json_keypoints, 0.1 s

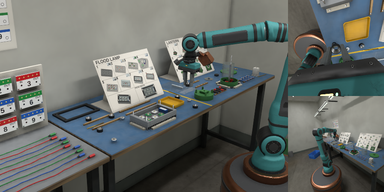R 453 259 150, 0 -2 -100, 100 -3 0, 29. Base. Camera -501 1696 730, 62 -70 -36, -75 -66 1
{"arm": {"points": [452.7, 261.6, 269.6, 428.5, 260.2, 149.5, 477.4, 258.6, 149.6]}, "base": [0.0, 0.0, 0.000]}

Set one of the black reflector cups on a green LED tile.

{"arm": {"points": [459.9, 339.8, 257.3, 440.5, 339.5, 137.3, 479.5, 338.3, 137.4]}, "base": [0.0, -0.1, 0.000]}
